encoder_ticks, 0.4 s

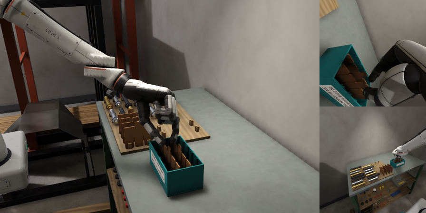R joints 19 5 125 -107 24 62, 589 -297 129, 2 -64 -77, 98 -12 13, 3, tips 22 49 176, 23 85 177, 9 63 91, -14 60 81, -31 58 74. Torso joints 497. Base. Camera 284 -982 553, 35 85 -40, 92 -39 -3
2265,2100,3466,827,2323,2752,3,22,49,176,23,85,177,9,63,91,-14,60,81,-31,58,74,497,0,0,2048

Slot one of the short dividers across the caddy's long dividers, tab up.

2130,2096,3438,994,2570,2727,22,22,36,176,21,96,178,9,63,102,-14,58,91,-31,56,81,497,0,0,2048
